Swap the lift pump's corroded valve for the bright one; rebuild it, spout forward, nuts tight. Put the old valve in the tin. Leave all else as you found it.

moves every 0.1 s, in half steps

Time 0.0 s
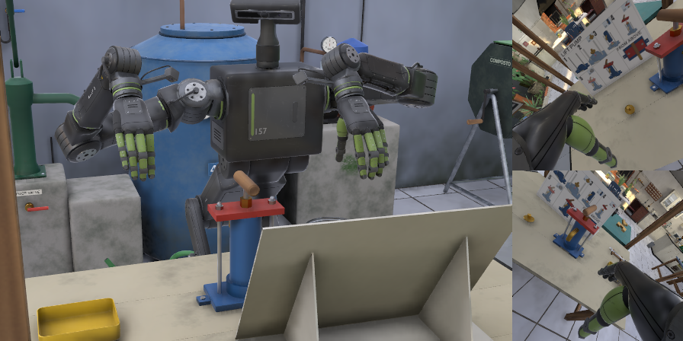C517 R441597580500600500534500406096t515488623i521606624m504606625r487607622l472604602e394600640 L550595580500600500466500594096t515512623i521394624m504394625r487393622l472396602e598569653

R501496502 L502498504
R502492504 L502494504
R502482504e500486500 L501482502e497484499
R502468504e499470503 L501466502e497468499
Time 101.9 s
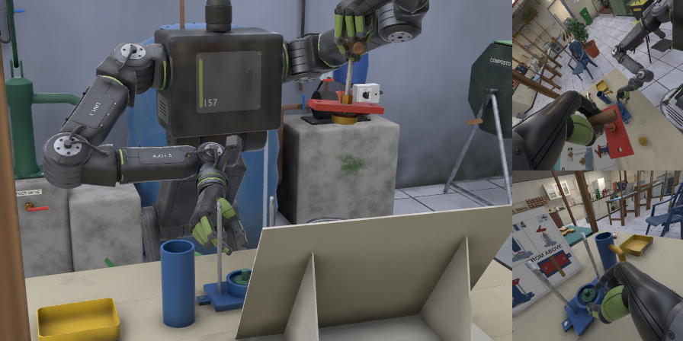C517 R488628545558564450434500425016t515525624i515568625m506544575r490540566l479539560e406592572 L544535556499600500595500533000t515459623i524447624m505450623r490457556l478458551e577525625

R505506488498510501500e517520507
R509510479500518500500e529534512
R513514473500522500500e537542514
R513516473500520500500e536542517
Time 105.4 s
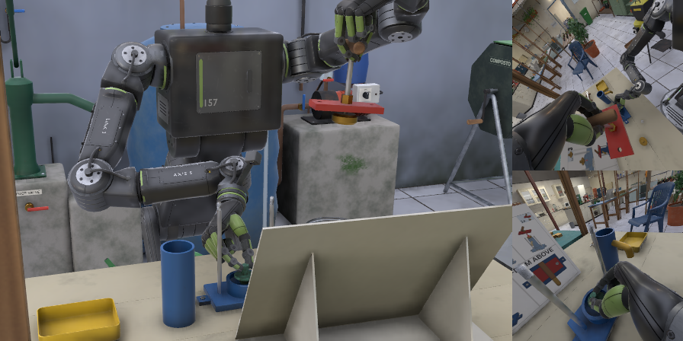C517 R493632535548564440422500438001t514535624i516558625m507544564r490541557l478541551e416608580 L544535556499600500595500533000t515459623i524447624m505450623r490457556l478458551e577525625

R491468512501496502500e491508509
R481474524502488504500t502514495m500501499r500502499l500501500e473502508
R469480535503480505500
R454486541506476506500
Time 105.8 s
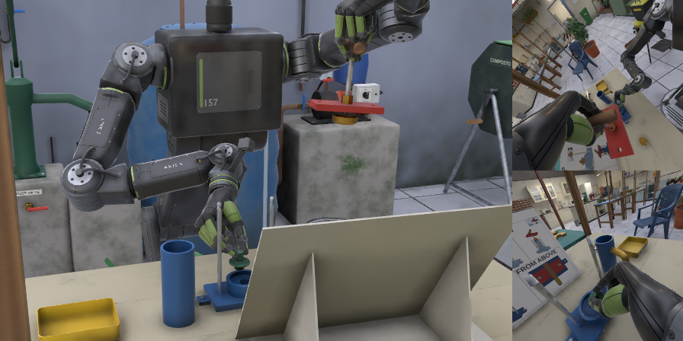C517 R489627539551567445427499431001t515535624i516558625m507545563r490543556l478542551e410608581 L544536556499600500595501533000t515459623i524447624m505450623r490457556l478458551e577525625

R440488541507476508500
R426490531507480510500e404458511
R412492518510486510500
R404492507510490510500
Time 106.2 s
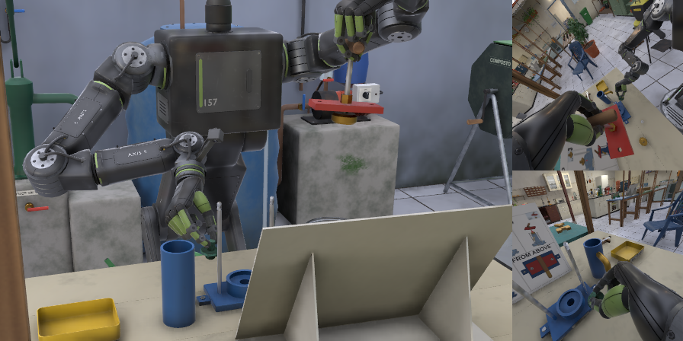C517 R474625546554573457438500422002t515535624i516558625m507545563r490543556l478542551e390600584 L543535557499600500595500533000t515459623i524447624m505450623r490457556l478458551e577525625

R399490498508494511500
R401490485507502510500e414426530
R404490474504506507500e424422532
R409492463502510504500e437430534
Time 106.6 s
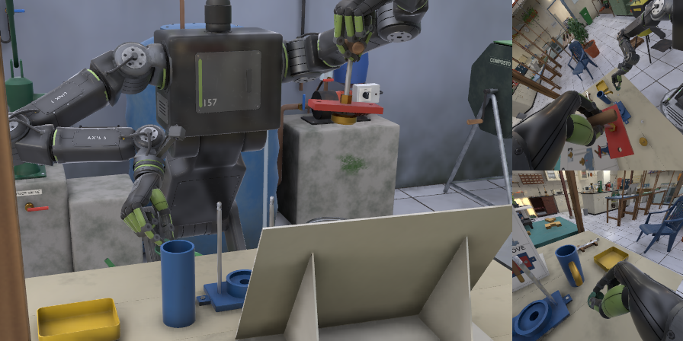C517 R453623543549578462438500421002t515535624i516558625m507545563r490543556l478542551e371585592 L543535556499600500595500533000t515459623i524447624m505450623r490457556l478458551e577525625

R412494454501514502500e451436531
R422496444501516502500
R434496433501514502500
R450498420502514504500
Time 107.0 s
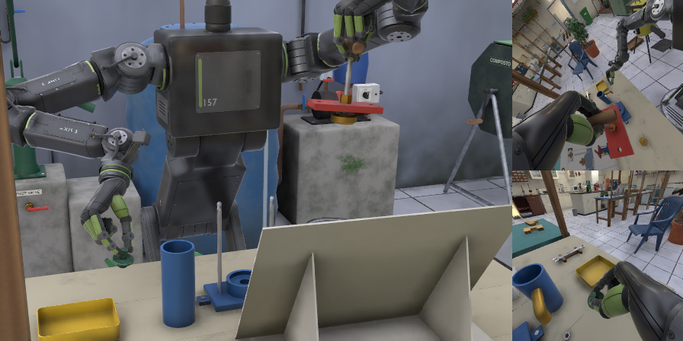C517 R435623531544579458431500428002t515535624i516558625m507545563r490543556l478542551e363574597 L543535556500600500595500533000t515459623i524447624m505450623r490457556l478458551e577525625

R461498412502514504500
R471500409504512503500
R473498408502512504500
R478498421502510504500
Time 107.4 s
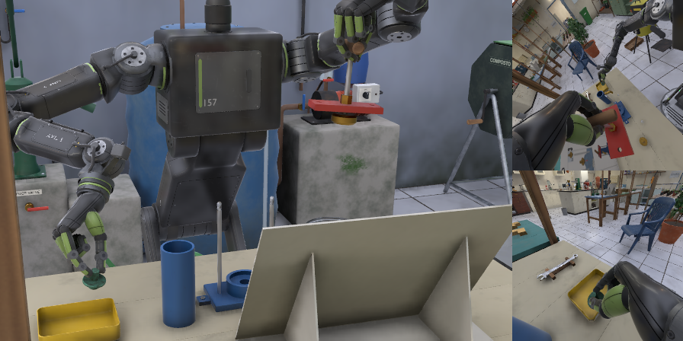C517 R427623511538581455424500435002t515535624i516558625m507545563r490543556l478542551e367577592 L543536556500600500595500533000t515459623i524447624m505450623r490457556l478458551e577525625

R484498441502508504500
R490498465
R497498486
R499496498498502501500
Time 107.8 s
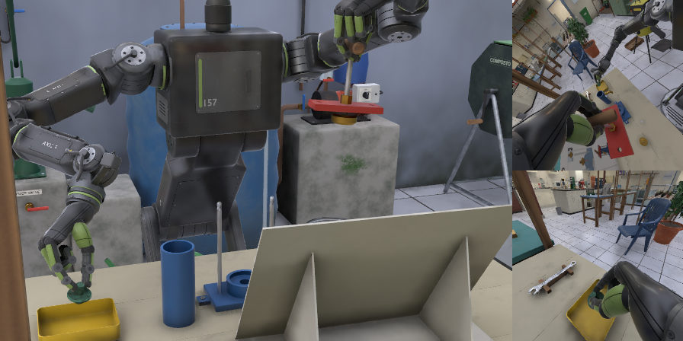C517 R425624501536582455422500438002t515535624i516558625m507545563r490543556l478542551e371579589 L543535556500600500595500533000t515459623i524447624m505450623r490457556l478458551e578525625

hold
hold
hold
R501496502
hold
